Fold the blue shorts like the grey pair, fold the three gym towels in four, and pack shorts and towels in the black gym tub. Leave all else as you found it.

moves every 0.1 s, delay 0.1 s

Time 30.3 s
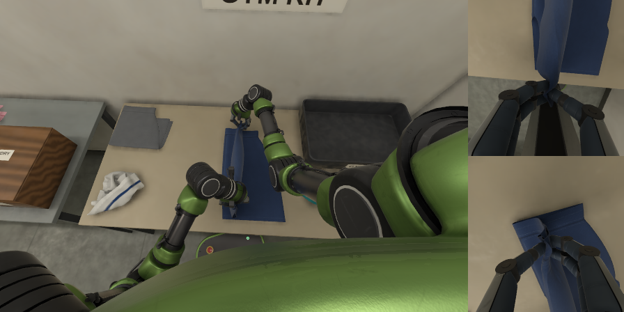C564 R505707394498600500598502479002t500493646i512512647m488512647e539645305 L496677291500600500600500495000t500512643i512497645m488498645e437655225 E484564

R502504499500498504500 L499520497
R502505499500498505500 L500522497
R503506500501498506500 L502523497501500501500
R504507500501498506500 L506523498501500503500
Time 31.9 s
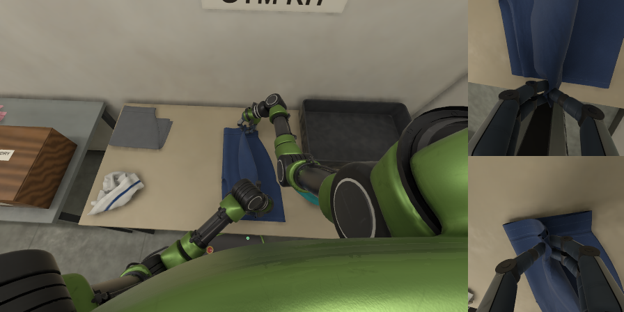C564 R511717394475597501596525487002t500493646i512512646m488512647e545644308 L517705289484599501599516495000t500512643i512497645m488498645e443655233 E484564

R507506500501499504500 L522519497501500504500
R507506500501498504500 L523519497500500504500
R507505500501498504500 L523519497500500504500
R507506499501498505500 L523518497500500504500
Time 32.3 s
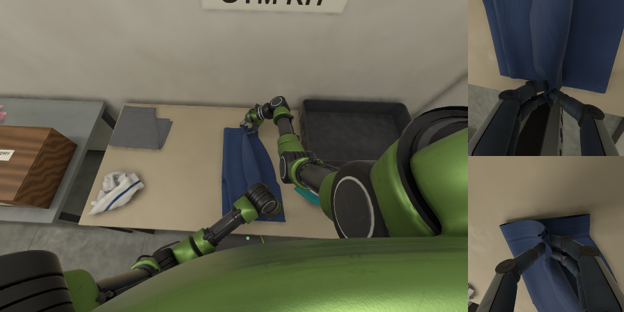C564 R514719395470595502595530489002t500493646i512512646m488512647e547643310 L525712289478598501598522495000t500512643i512497645m488498645e449655237 E484564

R507506499501498505500 L523517498501500504500
R508506499501498505500 L523517497501500505500
R508506500501498504500 L523516498500500505500
R508506499501498504500 L522515497500500505500
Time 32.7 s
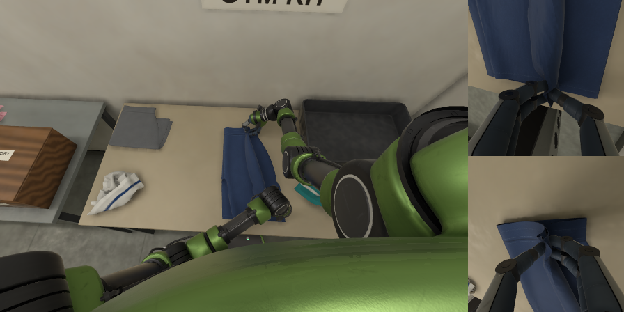C564 R517722395465593502593536492002t500493646i512512646m488512647e549641313 L533719288473596502596527496000t500511643i512497645m488498645e457654242 E484564

R507505499501498503500 L520513498500500504500
R506503499501499503500 L517510498501500503500
R505503498501499502500 L514508498501500502500
R504502499501499502500 L510506498500500502500
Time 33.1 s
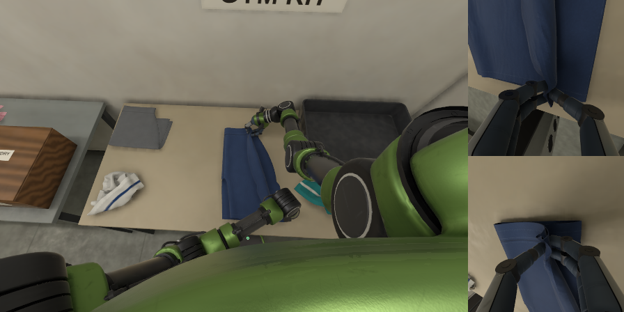C564 R519724395461592502592539494002t500493646i512512646m488512647e551638316 L539723288468595502595532496000t500511643i512497645m488498645e465651245 E484564

R503501499 L508505498
L505502499500500501500
hold
hold
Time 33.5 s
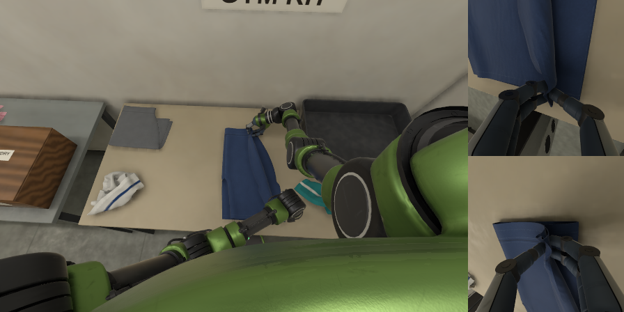C564 R520725395459591502591541495002t500493646i512512646m488512647e552637318 L542725288466594502594534496000t500511643i512497645m488498645e470649247 E484564

hold
Rt500531479m500473487 L499500498t500476486m500521488
Rt500520487i500485493m500483492 Lt500485492i500509494m500510493
Rt500496497i500503499m500502498 Lt500503500i500489501m500490500
Rt500479500i500516501m500516500 Lt500517503i500475502m500476501
Rt500476501i500519501m500519501 Lt500521503i500474502m500473501
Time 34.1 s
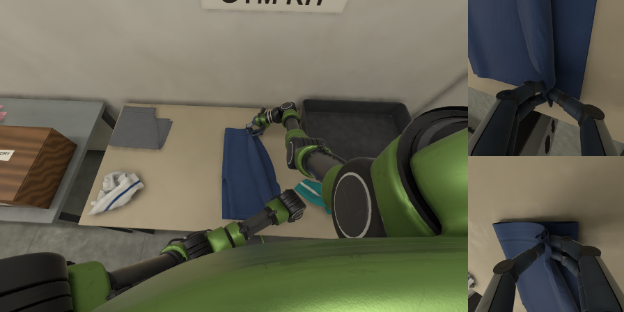C564 R520725395460591502591540495003t500492645i512512646m488512646e552637318 L542725288466594502594534496000t500511642i512495644m488496645e470649247 E484564

Rt500478501i500516501m500518501 Li500480501m500479501
Rt500491500i500507500m500507500 Lt500507500i500492500m500490500
Rt500499500 Lt500501500m500498500
Rm500499500
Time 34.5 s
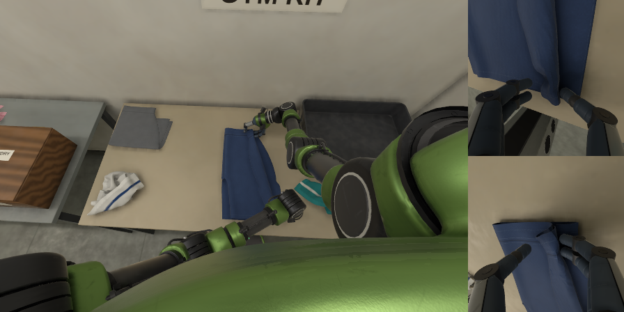C564 R520725395460591502591541495045t500468645i512529647m488530647e552637318 L542725288466594502594534496043t500531645i512470646m488471646e470649247 E484564

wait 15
L499499499500500499500
R498499498500500499500
R498499498500500498500 L499500500500500497500
R499499498500500497500 L500500500500500496500
R500499499500501496500 L499500499500501495500
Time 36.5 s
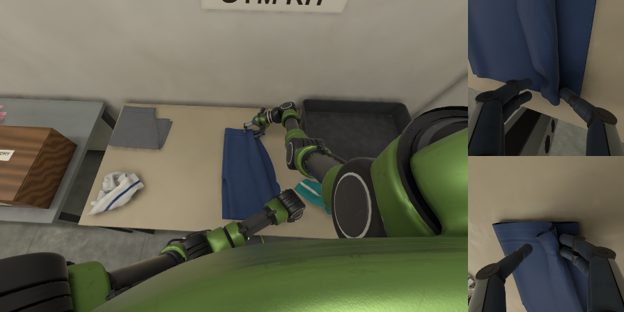C564 R520725395460592502591540495043t500470646i512529647m488530647e551637318 L542725288467594502594533496042t500530645i512470646m488471646e469650247 E484564

R500499499499501495500 L500499499500501495500
R500499498499501494500 L500499499500500494500
R500499499499501493500 L501499500500500493500
R501500498500501493500 L501500500499500492500
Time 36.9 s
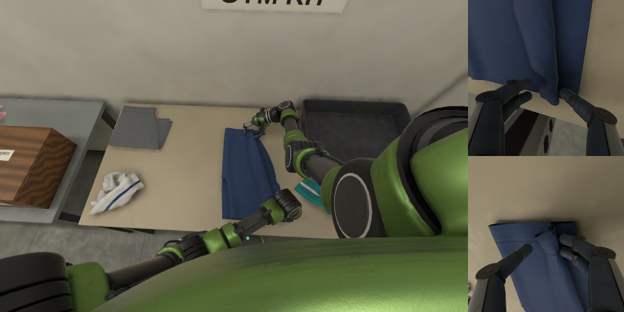C564 R520725395465594502594535494042t500470646i512529647m488530647e551638316 L542725288473596502596527495042t500530645i512470646m488471646e467651246 E484564

R502499499500501493500 L502500500499500492500
R503499498500501493500 L502500500500500492500
R503499499499501492500 L502500499500500492500
R502499498499501492500 L503500499500500492500
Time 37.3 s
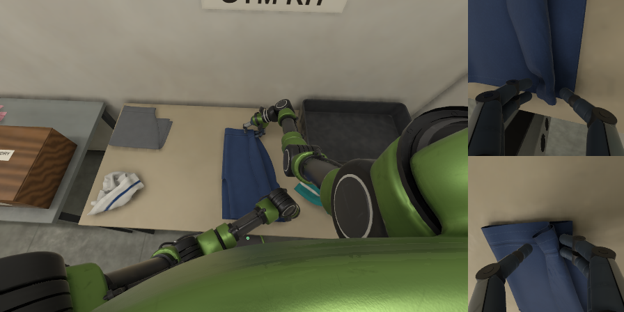C564 R521725395473596502596527493042t500470646i512529647m488530647e549640314 L543725288482598501598518495042t500530645i512470646m488471646e463652245 E484564

R502499498499501493500 L503499499500500492500
R503499498500501493500 L503500499499500493500
R504499499500501494500 L503499500500500493500
R505499499500501494500 L505499500500500492500
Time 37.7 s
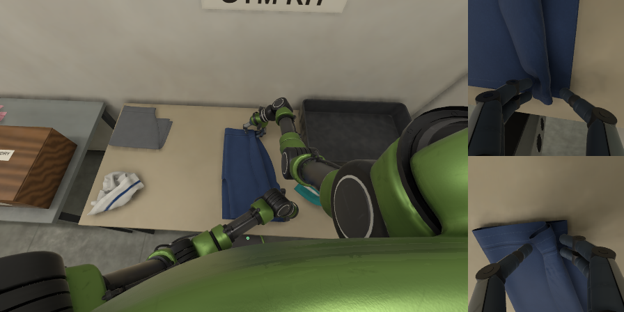C564 R522725394481598501598519492042t500470646i512529647m488530647e548641312 L545725288490599501599510495042t500530645i512470646m488471646e460653243 E484564

R506499499500501494500 L505499500500500492500
R506498498500501494500 L506500499499500492500
R507498497499501494500 L507500499499500492500
R508498498499501494500 L508500499500500492500
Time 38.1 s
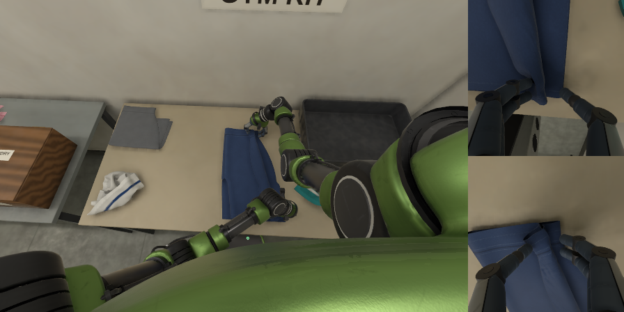C564 R525725394489599501599511490042t500470646i512529647m488530647e547642311 L547725289500600500600500495042t500530645i512470646m488471646e458653243 E484564

R509499498499501494500 L508499499500500492500
R509499498500501494500 L509499499500500492500
R510499498500501494500 L510499499500500493500
R512498498500501494500 L512499499500500494500
